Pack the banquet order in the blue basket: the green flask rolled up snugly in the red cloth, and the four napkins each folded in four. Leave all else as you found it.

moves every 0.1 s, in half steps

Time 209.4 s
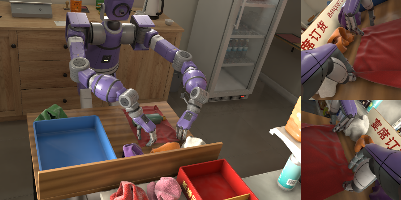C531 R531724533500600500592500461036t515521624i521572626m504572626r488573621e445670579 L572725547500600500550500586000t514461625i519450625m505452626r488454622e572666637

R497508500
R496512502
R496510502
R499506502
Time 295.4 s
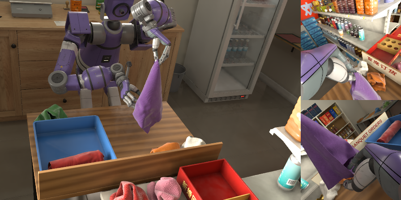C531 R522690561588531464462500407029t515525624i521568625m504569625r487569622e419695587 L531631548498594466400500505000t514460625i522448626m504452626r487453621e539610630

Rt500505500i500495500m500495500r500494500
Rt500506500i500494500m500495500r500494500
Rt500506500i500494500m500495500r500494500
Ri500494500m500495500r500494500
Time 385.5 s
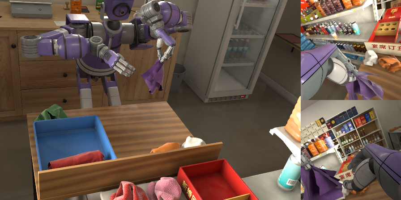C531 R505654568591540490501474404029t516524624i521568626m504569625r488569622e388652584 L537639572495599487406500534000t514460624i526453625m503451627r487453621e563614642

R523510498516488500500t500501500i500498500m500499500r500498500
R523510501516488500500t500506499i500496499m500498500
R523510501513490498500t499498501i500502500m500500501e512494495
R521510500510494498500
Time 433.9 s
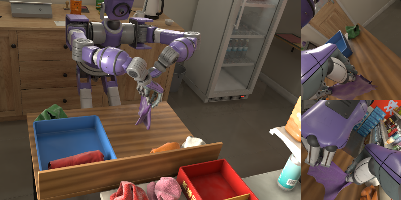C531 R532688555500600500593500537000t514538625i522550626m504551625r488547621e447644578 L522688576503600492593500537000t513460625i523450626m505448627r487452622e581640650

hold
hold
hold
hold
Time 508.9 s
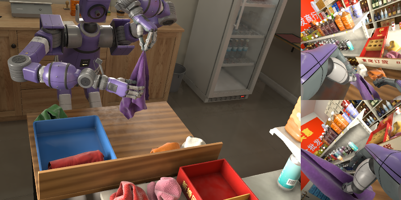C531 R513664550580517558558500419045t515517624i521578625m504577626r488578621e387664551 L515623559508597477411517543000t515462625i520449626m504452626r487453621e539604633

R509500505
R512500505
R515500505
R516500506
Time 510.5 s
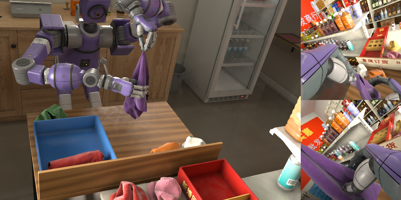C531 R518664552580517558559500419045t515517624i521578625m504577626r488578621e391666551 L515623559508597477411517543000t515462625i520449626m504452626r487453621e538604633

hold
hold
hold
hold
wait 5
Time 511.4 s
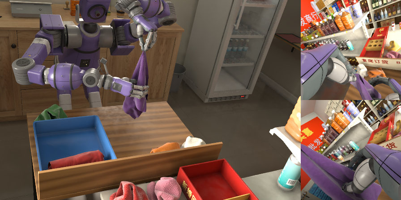C531 R518664552580517558559500419045t515517624i521578625m504577626r488578621e391666551 L515623559508597477411517543000t515462625i520449626m504452626r487453621e538604633

R491500492
R479500484
R475498481
R476498482e479480500
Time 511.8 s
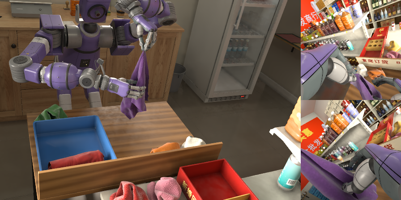C531 R514664549580517558559500419045t515517624i521578625m504577626r488578621e388664551 L515623559508597477411517543000t515462625i520449626m504452626r487453621e538604633

R480498483
R482496484500498500500
R485492487
R485488487500498500500
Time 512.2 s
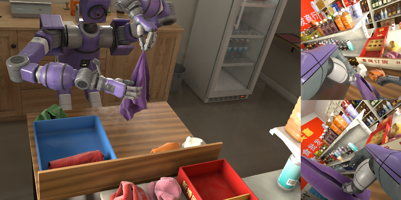C531 R510663546579517558559500419045t515517624i521578625m504577626r488578621e385664552 L515623559508597477411517543000t515462625i520449626m504452626r487453621e538604633

R486480488500496500500
R488474490
R489472491500496500500
R492470491
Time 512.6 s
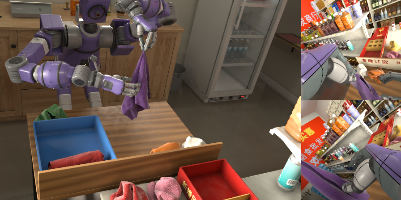C531 R508657543578517560561500421045t515517624i521578625m504577626r488578621e384665552 L515623559508597477411517543000t515462625i520449626m504452626r487453621e538604633

R497482495
R498490499
R500498500
hold
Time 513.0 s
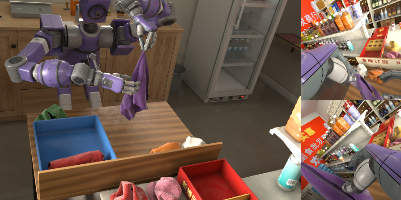C531 R507656543578517560561500421045t515517624i521578625m504577626r488578621e384665552 L515623559508597477411517543000t515462625i520449626m504452626r487453621e538604633

hold
hold
hold
hold
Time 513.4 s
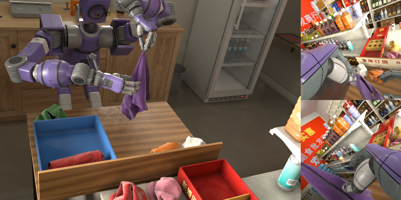C531 R508656543578517560561500421045t515517624i521578625m504577626r488578621e384665552 L515623559508597477411517543000t515462625i520449626m504452626r487453621e538604633

hold
hold
hold
hold
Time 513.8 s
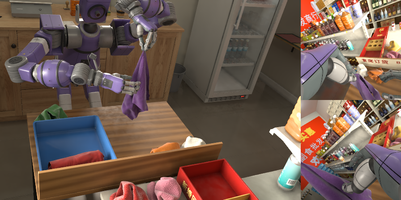C531 R508656543578517560561500421045t515517624i521578625m504577626r488578621e384665552 L515623559508597477411517543000t515462625i520449626m504452626r487453621e538604633

hold
hold
hold
hold
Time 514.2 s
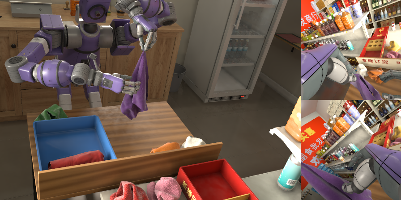C531 R508656543578517560561500421045t515517624i521578625m504577626r488578621e384665552 L515623559508597477411517543000t515462625i520449626m504452626r487453621e538604633

hold
hold
hold
hold
hold
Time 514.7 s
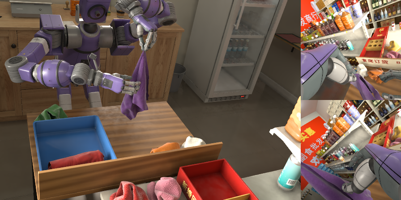C531 R508656543578517560561500421045t515517624i521578625m504577626r488578621e384665552 L515623559508597477411517543000t515462625i520449626m504452626r487453621e538604633

hold
hold
hold
R495526496
R492552491501504498500
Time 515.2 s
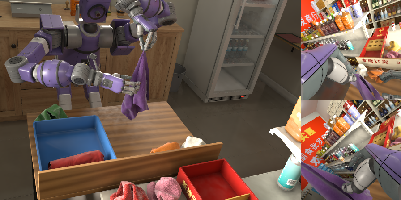C531 R507657543578517560561500421045t515517624i521578625m504577626r488578621e384666552 L515623559508597477411517543000t515462625i520449626m504452626r487453621e538604633

R491566489e489536509
R494560492501504498500
R495558493501506498500
R497556495501506498500
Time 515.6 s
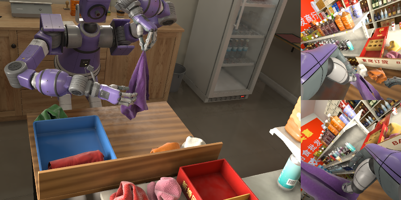C531 R506670541580516558558500419045t515517624i521578625m504577626r488578621e382673554 L515623559508597477411517543000t515462625i520449626m504452626r487453621e539604633

R498552496501504498500
R500550497503504497500
R503546500500504497500
R503546503500504500500
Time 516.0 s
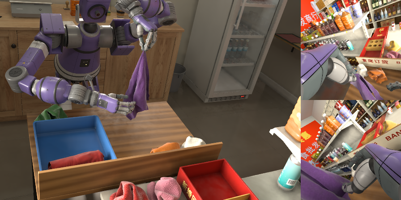C531 R506680540582514555556500417045t515517624i521578625m504577626r488578621e382681557 L515623559508597477411517543000t515462625i520449626m504452626r487453621e539604633

R507542504500504500500
R510540504500504500500
R513530506500504500500
R515518507
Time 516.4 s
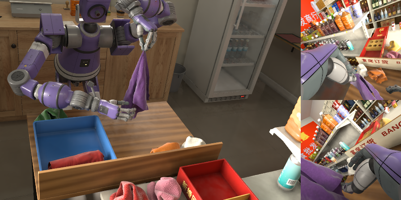C531 R508688541584514553554500416045t515517624i521578625m504577626r488578621e383685558 L515623559508597477411517543000t515462625i520449626m504452626r487453621e539604633

R523506510
R532504512e526466483
R538502514
R537502516
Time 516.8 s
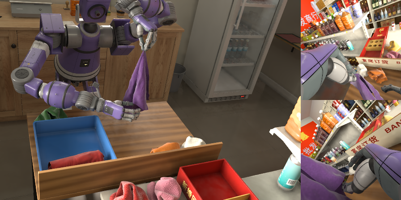C531 R514689543584514553553500415045t515517624i521578625m504577626r488578621e388679555 L515623559508597477411517543000t515462625i520449626m504452626r487453621e538604633

R534502516
R526500509
R516498506e518468492
R506492502501500498500e508476494
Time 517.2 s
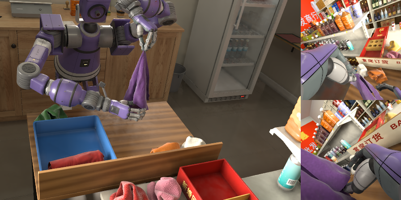C531 R519689546584514553553500415045t515517624i521578625m504577626r488578621e394670552 L515623559508597477411517543000t515462625i520449626m504452626r487453621e538604633

R500482500e501480496
R500476500501500498500e497482497
R500468500501500498500
R500470500501500498500
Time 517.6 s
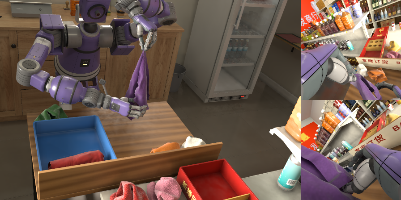C531 R519685546584512553553500415045t515517624i521578625m504577626r488578621e394666551 L515623559508597477411517543000t515462625i520449626m504452626r487453621e538604633

R500474500501500496500
R500482500
R497488500501504498500
R494492498500506500500
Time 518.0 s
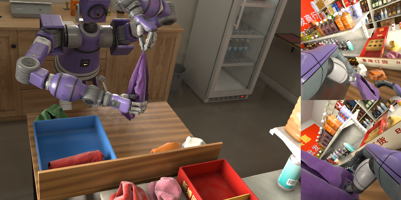C531 R519680546585510552552500415045t515517624i521578625m504577626r488578621e394662551 L515623559508597477411517543000t515462625i520449626m504452626r487453621e539604633

R490496494500508500500
R485498487500508500500
R479496484500508500500
R476498482500506500500
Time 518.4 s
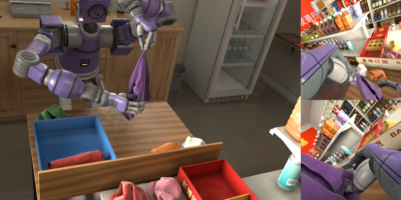C531 R516680543588510547547500412045t515517624i521578625m504577626r488578621e392656550 L515623559508597477411517543000t515462625i520449626m504452626r487453621e539604633

R476498482500506500500
R476500482500506500500
R484500488
hold
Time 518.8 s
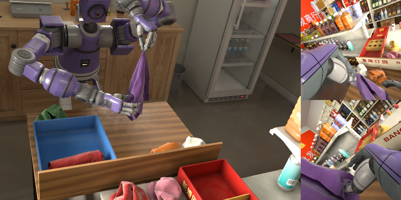C531 R512679540589510544544500410045t515517624i521578625m504577626r488578621e388656551 L515623559508597477411517543000t515462625i520449626m504452626r487453621e539604633

R500500500
hold
hold
hold
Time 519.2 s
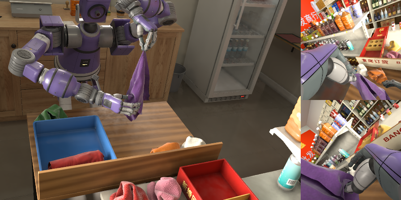C531 R512679540589510544544500410045t515517624i521578625m504577626r488578621e388656551 L515623559508597477411517543000t515462625i520449626m504452626r487453621e539604633

hold
hold
hold
hold
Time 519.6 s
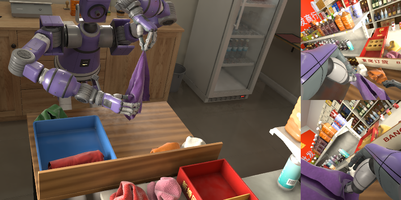C531 R512679540589510544544500410045t515517624i521578625m504577626r488578621e388656551 L515623559508597477411517543000t515462625i520449626m504452626r487453621e539604633

hold
hold
hold
hold
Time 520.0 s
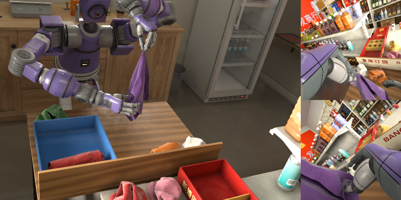C531 R512679540589510544544500410045t515517624i521578625m504577626r488578621e388656551 L515623559508597477411517543000t515462625i520449626m504452626r487453621e539604633

hold
hold
hold
hold
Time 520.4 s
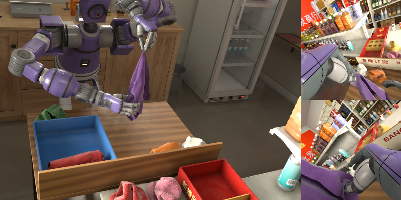C531 R512679540589510544544500410045t515517624i521578625m504577626r488578621e388656551 L515623559508597477411517543000t515462625i520449626m504452626r487453621e539604633

hold
hold
hold
hold
